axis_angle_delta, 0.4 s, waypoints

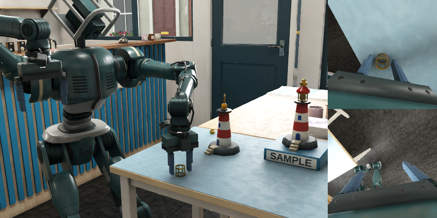R 411 -298 274, 0 0 -100, 0 -100 0, 110. L 569 73 21, 0 0 -100, 23 97 0, 52. Base. Camera 1436 -620 497, -78 57 -24, 59 80 -3

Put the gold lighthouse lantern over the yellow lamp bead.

right position: 0.0 0.0 0.0
left position: 0.0 0.0 -0.5; rotation: 0.20 -0.56 0.80 0.4
base: 0.0 0.0 0.0
